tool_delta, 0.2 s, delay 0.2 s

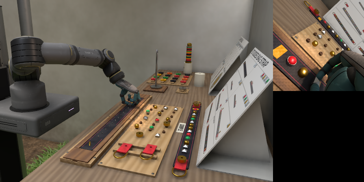R -20 341 936, 0 100 0, 94 0 -33, 3, tips 14 27 90, 15 48 92, 6 37 53. Base. Camera 1140, 0 28 96, 100 -1 0

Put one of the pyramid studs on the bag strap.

R500500504500500500497t501506498i501494497m500500501 B500500500
